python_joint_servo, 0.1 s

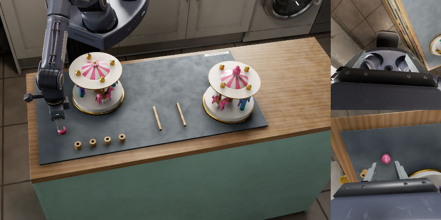R joints 68 33 -4 70 -5 57 71, 223 -709 74, 0 -1 -100, -65 76 -1, 46. L joints -54 9 -7 84 -13 102 46, 304 54 423, 0 0 -100, 0 -100 0, 110. Torso joints 582. Base. Camera 919 -1418 1276, -24 60 -76, 90 42 6
right.servo_j([1.186, 0.569, -0.071, 1.229, -0.096, 1.004, 1.239])
right.gripper.move(0.046)
left.servo_j([-0.937, 0.158, -0.114, 1.461, -0.221, 1.781, 0.804])
left.gripper.move(0.110)
torso.move(0.582)
base.move(0.000, 0.000, 0.000)

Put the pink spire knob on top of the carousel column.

right.servo_j([1.195, 0.573, -0.065, 1.224, -0.085, 1.010, 1.229])
left.servo_j([-0.937, 0.157, -0.114, 1.462, -0.222, 1.781, 0.804])
